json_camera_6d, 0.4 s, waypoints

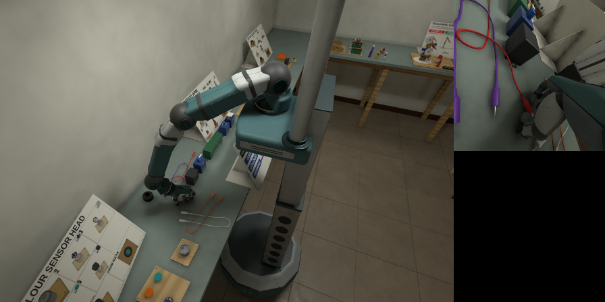R -204 258 1234, 10 83 56, 88 -33 33, 15, tips 17 26 106, 17 68 107, 6 44 68. Base. Camera 1043, 0 -72 -70
{"arm": {"position": [-0.204, 0.258, 1.234], "rotation": [-0.457, -0.459, 0.762, 0.884, -0.328, 0.333], "gripper": 0.015, "thumb": [0.017, 0.026, 0.106], "index": [0.017, 0.068, 0.107], "middle": [0.006, 0.044, 0.068]}, "base": [0.000, 0.000, 0.000]}

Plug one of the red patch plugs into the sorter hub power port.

{"arm": {"position": [-0.204, 0.237, 1.214], "rotation": [-0.457, -0.459, 0.762, 0.884, -0.328, 0.333], "gripper": 0.014, "thumb": [0.018, 0.027, 0.106], "index": [0.017, 0.068, 0.108], "middle": [0.006, 0.044, 0.073]}, "base": [0.000, 0.000, 0.000]}
